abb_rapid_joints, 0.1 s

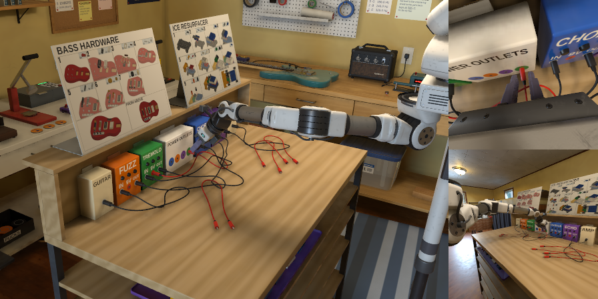R joints -51 100 104 77 97 44 -33, 971 139 919, 63 -1 -78, -1 -100 1, 22. Torso joints 620. Base. Camera 113 1501 1600, 44 -81 -39, -87 -49 3
MoveAbsJ [-50.6,99.8,103.7,76.8,97.2,44.4,-33.1], vmax, fine, tool0;
g_MoveTo 21.5;
Set_torso [620.5];
Set_base [0.0,0.0,0.0];

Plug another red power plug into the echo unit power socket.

MoveAbsJ [-55.9,103.8,101.4,85.1,96.7,46.3,-36.2], vmax, fine, tool0;
g_MoveTo 30.5;
